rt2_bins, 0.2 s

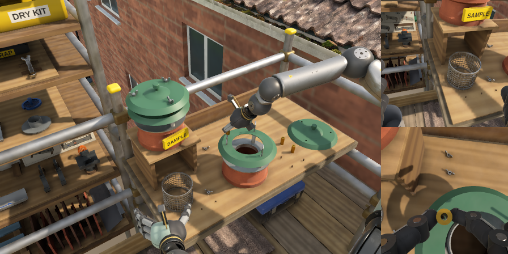R 712 -53 277, 59 -6 -80, -1 -100 6, 11, tips 0 -16 144, 23 80 145, 0 13 146, -23 78 145. L 560 403 303, 81 -43 -40, -47 -88 0, 126, tips 0 76 145, 23 -74 147, 0 -74 147, -23 -74 147. Base. Camera 105 677 1052, 59 -51 -63, -68 -74 -4

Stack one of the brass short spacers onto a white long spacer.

0 129 128 125 127 127 128 255 128 128 128 128 128 128 128 127 128 128 128 128 128 128 128 128 128 128 0 128 128 128 128 128 128 128 128 128 128 128 128 128 128 128
